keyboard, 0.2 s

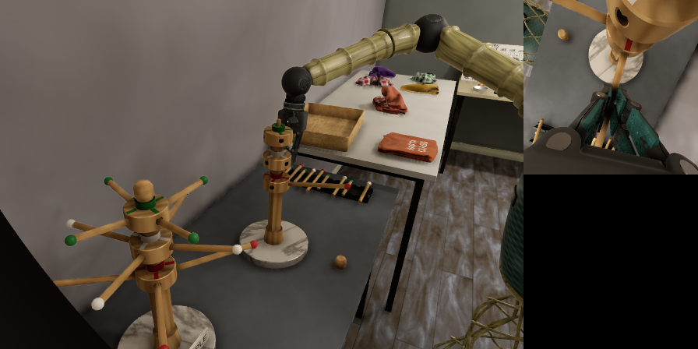R 92 499 1048, -6 99 -15, -94 0 35, 10. Camera 756, 1 47 88, 100 -2 0

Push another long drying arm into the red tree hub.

> z23
